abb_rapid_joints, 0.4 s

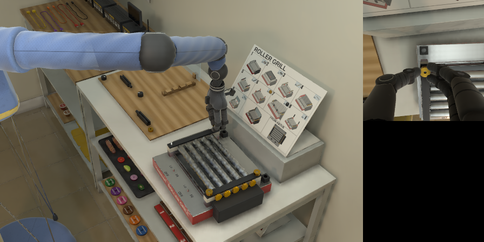R joints 100 51 -125 81 -65 9 -134, 825 -545 1019, 0 -2 -100, -28 -96 2, 12, tips 0 -17 175, 15 17 177, -15 18 177. Torso joints 907. Base. Camera -150 -1535 2160, 48 61 -63, 78 -62 0
MoveAbsJ [99.9,50.8,-124.6,80.7,-65.1,9.0,-133.6], vmax, fine, tool0;
g_MoveTo 12.5;
Set_thumb [0.0,-17.4,175.0];
Set_index [15.2,17.0,176.7];
Set_middle [-15.2,18.1,176.9];
Set_torso [906.9];
Set_base [0.0,0.0,0.0];

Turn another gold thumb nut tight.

MoveAbsJ [97.2,51.3,-119.5,78.8,-68.6,8.5,-92.4], vmax, fine, tool0;
g_MoveTo 0.0;
Set_thumb [0.0,0.3,167.8];
Set_index [15.2,1.7,170.8];
Set_middle [-15.2,1.9,171.1];
Set_torso [904.3];
